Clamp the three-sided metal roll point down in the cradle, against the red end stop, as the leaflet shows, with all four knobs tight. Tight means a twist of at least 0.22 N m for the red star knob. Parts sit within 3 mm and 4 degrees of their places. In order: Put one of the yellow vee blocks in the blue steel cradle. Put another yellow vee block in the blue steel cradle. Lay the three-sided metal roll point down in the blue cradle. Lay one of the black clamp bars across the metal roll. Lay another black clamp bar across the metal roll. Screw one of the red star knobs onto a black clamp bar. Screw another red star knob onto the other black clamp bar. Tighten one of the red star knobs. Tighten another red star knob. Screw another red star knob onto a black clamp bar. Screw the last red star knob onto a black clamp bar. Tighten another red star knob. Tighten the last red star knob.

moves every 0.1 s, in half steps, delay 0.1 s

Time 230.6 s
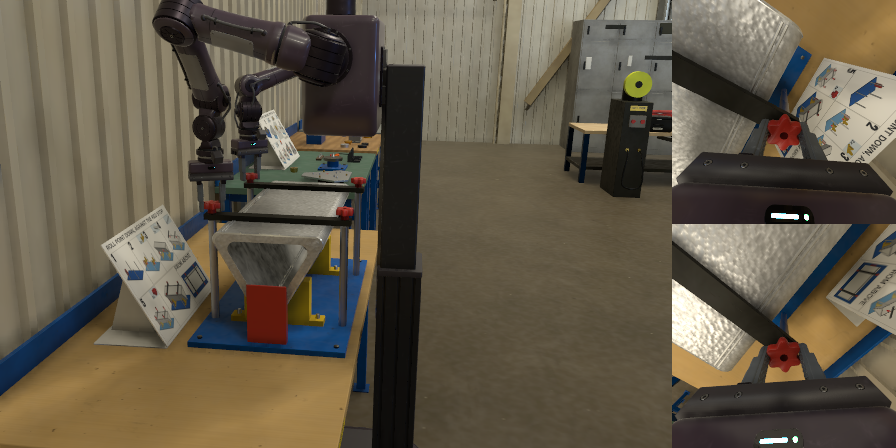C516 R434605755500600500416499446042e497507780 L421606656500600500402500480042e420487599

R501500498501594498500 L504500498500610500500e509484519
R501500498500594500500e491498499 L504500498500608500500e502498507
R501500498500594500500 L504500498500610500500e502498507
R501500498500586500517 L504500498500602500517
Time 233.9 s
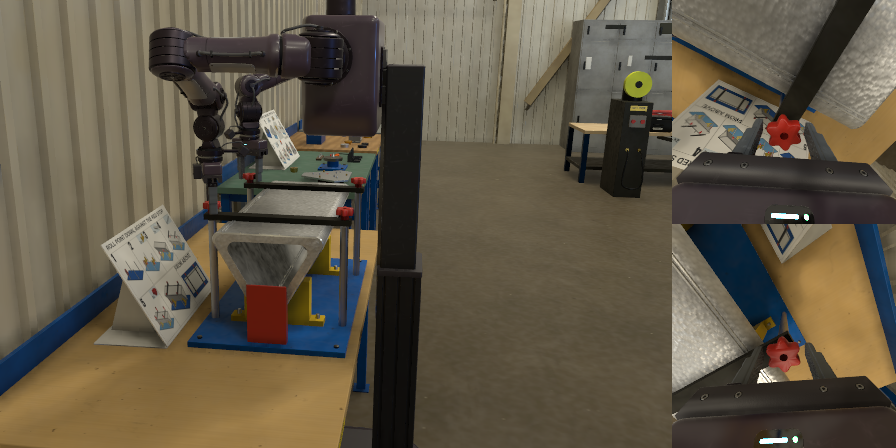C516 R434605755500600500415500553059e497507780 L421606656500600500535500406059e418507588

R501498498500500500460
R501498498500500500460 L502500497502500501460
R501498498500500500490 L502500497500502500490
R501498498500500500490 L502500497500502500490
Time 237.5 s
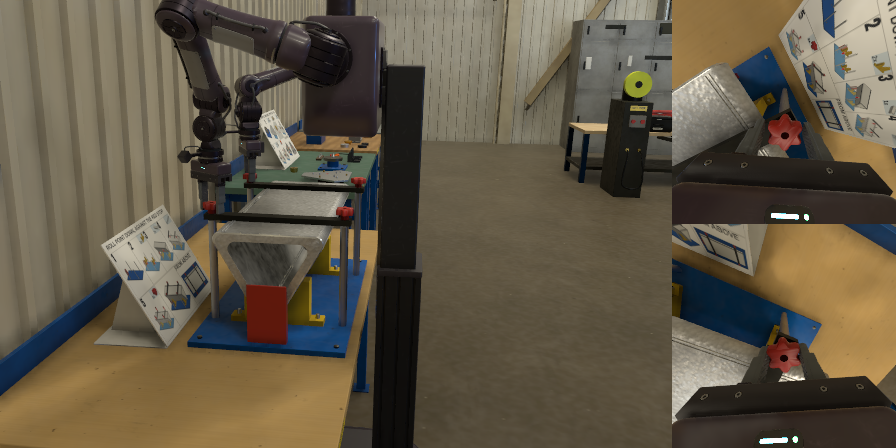C516 R434605755500600500464500593042e497508780 L421606656500600500424500565061e421485601

hold
L500500497500502500500
hold
R504496498500504500504 L502498497500500500504
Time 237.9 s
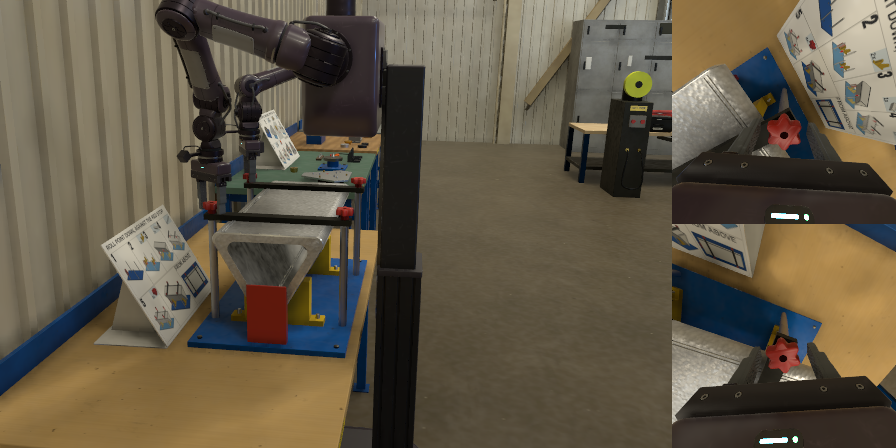C516 R433605755500600500468500595066e497508780 L421606656500600500426500567066e421485601

R504490498 L504492498
R504480498 L503482500
R510466503 L501470498
R520456510 L502456497
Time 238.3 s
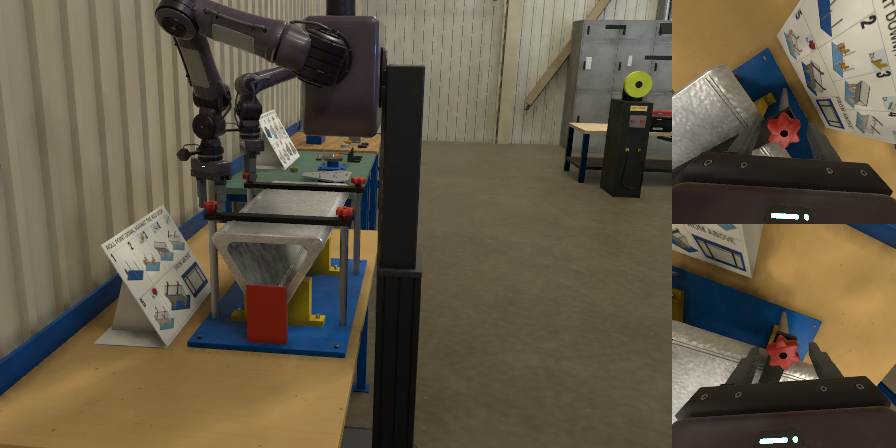C516 R434603755500600500469500595070e498508780 L421605656500600500426500567070e421484601

R535452520500498500500 L502436497500498500500
R543452529 L504424498500496500500
R540462527500498500500 L504430498500494500500
R529474518 L502442497
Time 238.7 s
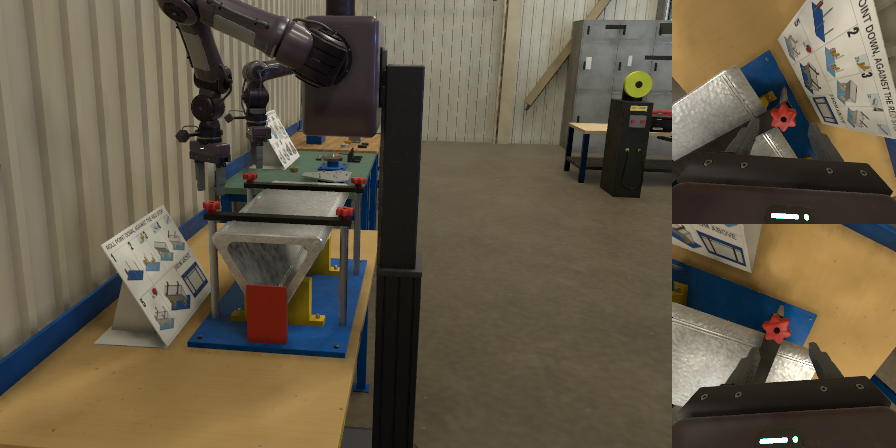C516 R440594760499600500469500595070e509508781 L421592656500600500425500566070e424476596

R521482515 L500452497500496500500
R513486509 L500462497e514476495
R511488505e507496500 L501472498500498500500
R509488504e503484500 L502484497e503490502
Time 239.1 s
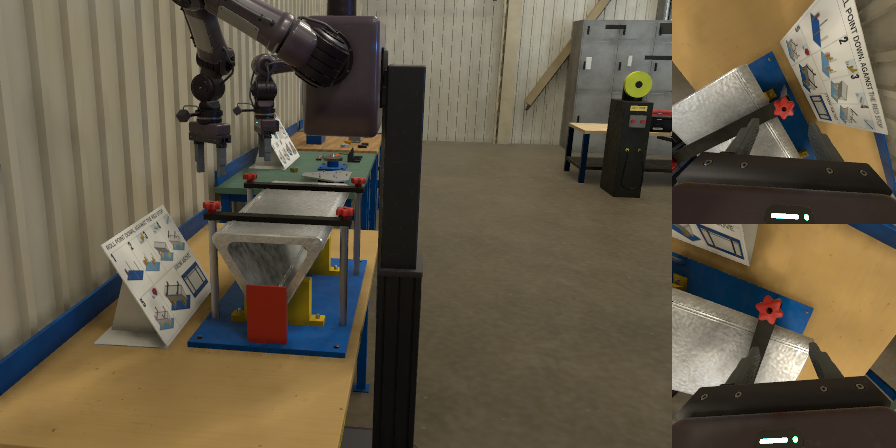C516 R445589764500600500468500595070e516508780 L421580656500600500423500563070e428468593

R511486505e503480500 Le502500501
R514486505e507484498
R514478505e508478499 Le500502503
R511476505e507480498
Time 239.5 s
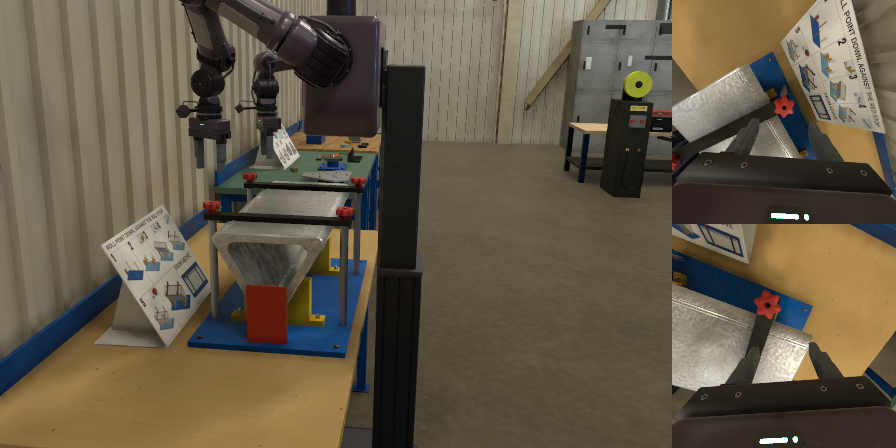C516 R447587765500600499468500595070e517505780 L421579656500600500423500563070e428468593

R508476503500498500500e502480497
R502476501e500484500
R501478498e491488499 L501500498
R495480496e490488500
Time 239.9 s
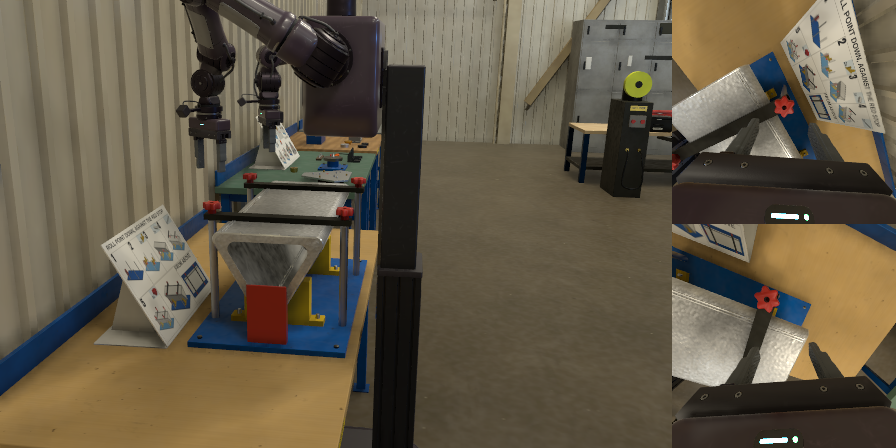C516 R448582767500600500467500595070e519500780 L421579656500600500423500563070e428468593

R495486494e487490501
R493490492502498501500e484498501
R495494494e489502502
R498498496500498500500e489504502
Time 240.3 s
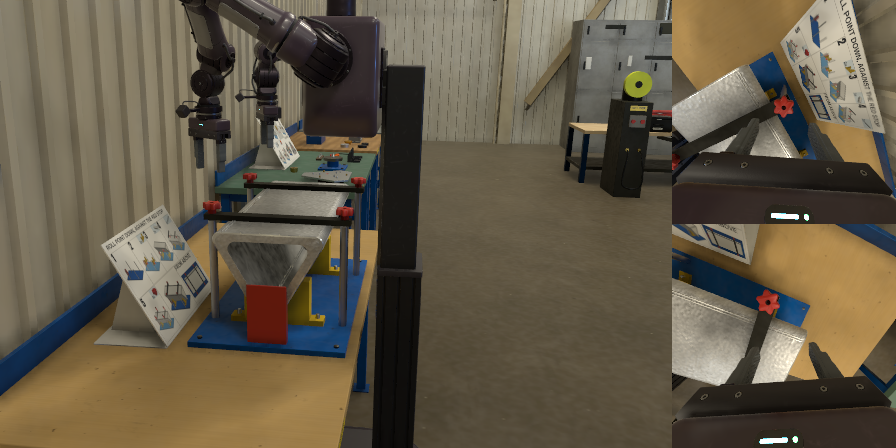C516 R446579766500600500467500594070e517497779 L421579656500600500423500563070e428468593

R502502501
R508504506500498500500
R513504509500496500500e505480496
R514502508e508474496
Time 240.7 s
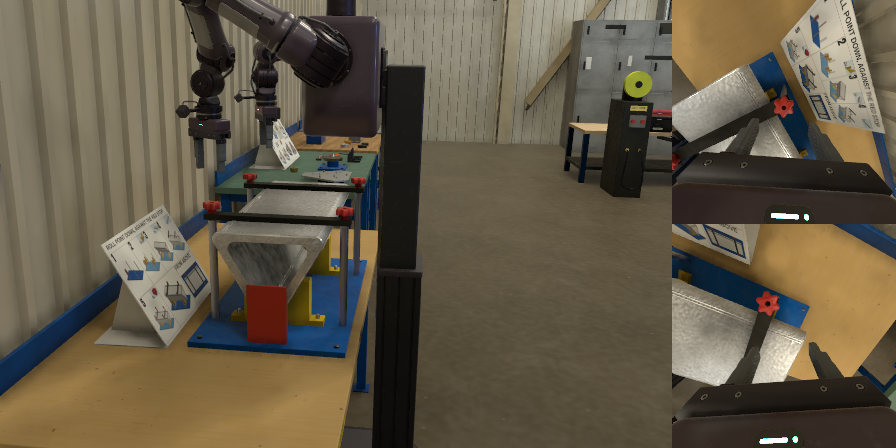C516 R446580767500600500465500594070e517496779 L421579656500600500423500563070e428468593

R511500505e502484497
hold
hold
hold
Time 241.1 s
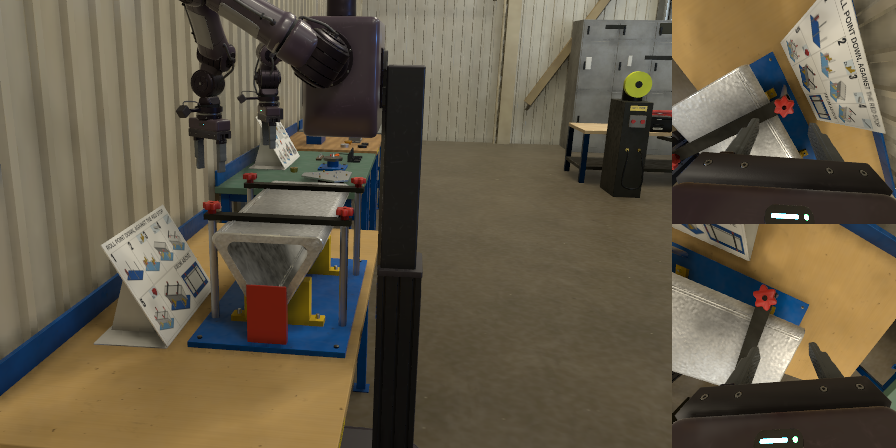C516 R448580769500600500464500593070e518491778 L421579656500600500423500563070e428468593

hold
hold
hold
hold
